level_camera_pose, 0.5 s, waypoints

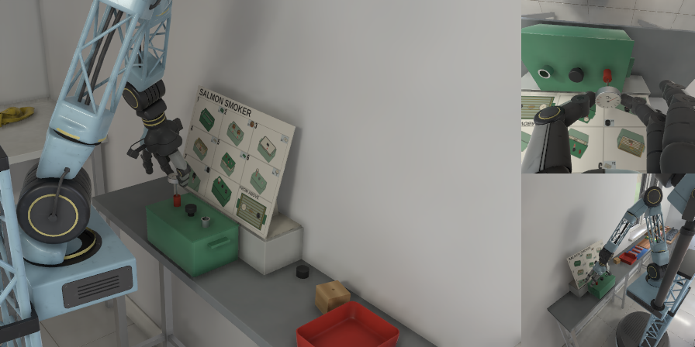R -212 726 1554, 23 94 24, -64 -4 76, 38, tips 0 -32 175, 30 95 176, 0 29 177, -30 94 176. Camera 929, 1 42 91, 100 -3 0
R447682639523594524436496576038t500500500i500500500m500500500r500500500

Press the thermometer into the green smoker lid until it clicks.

R447683638523594524436496577023t500531488m500453477r500501500
